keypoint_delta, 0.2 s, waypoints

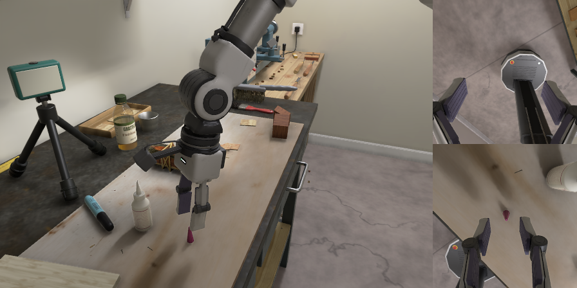R -50 374 439, -15 98 -10, -54 0 84, 40. L 371 107 9, 0 100 0, -54 0 84, 96. Camera 440, 0 47 88, 100 1 0

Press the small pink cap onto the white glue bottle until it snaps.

R499518502 L500500500500500500500500500
